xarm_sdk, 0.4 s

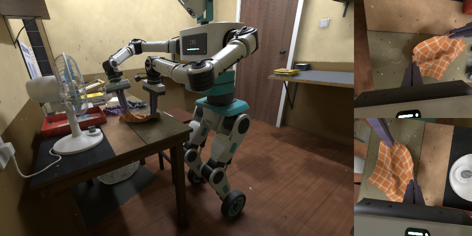R 496 -179 827, -8 30 -95, 100 4 -8, 3. L 388 -46 825, 6 -15 -99, 18 -97 16, 2. Base. Camera 714 744 1134, -47 -79 -38, -84 53 -6
right.set_servo_cartesian([495.5, -178.9, 827.2, -175.4, -17.8, 90.6])
right.set_gripper_position(17)
left.set_servo_cartesian([388.0, -45.6, 825.1, 170.7, -1.9, 11.0])
left.set_gripper_position(16)
base.move(0.0, 0.0, 0.0)

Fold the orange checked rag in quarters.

right.set_servo_cartesian([473.0, -182.0, 849.4, -173.7, -19.4, 85.0])
right.set_gripper_position(25)
left.set_servo_cartesian([386.9, -28.4, 851.0, 166.7, -4.4, -2.2])
left.set_gripper_position(25)
base.move(-0.2, 0.0, 0.0)
